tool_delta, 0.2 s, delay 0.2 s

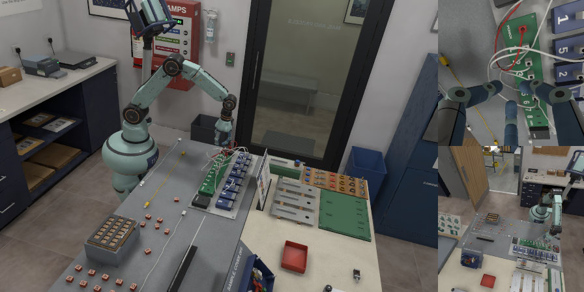R 79 972 1604, -14 99 -2, 48 5 -88, 28, tips 0 -22 147, 19 11 147, -19 11 147. Base. Camera 2023, 4 53 85, 100 -8 0

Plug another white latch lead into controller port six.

R454441509509470447499t500501500i501500500m501499500 B500500500
